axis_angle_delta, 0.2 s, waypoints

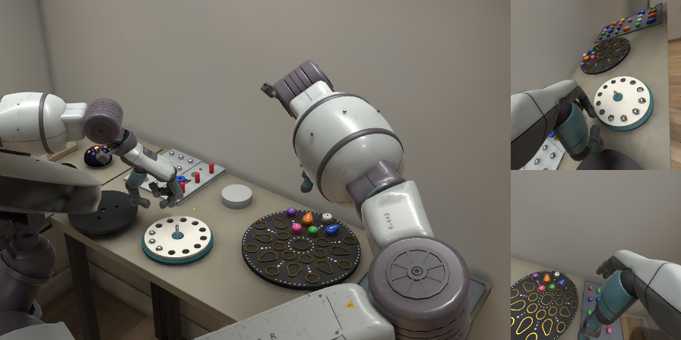R 791 28 279, 0 0 -100, 100 0 0, 119, tips 21 -14 152, 30 130 154, 6 130 155. L 579 411 55, -8 3 -100, -88 47 8, 9, tips 24 -38 133, 26 -79 135, 9 -55 93. Camera 20 -719 962, 51 67 -54, 80 -60 2

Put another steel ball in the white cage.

right position: 0.0 0.0 0.0; rotation: -0.59 0.67 -0.45 0.1
left position: 2.0 5.0 -0.1; rotation: 0.96 -0.18 0.21 0.4; gripper: 0.8; thumb: 0.0 -0.1 0.0; index: 0.0 0.0 0.0; middle: 0.0 0.0 0.0
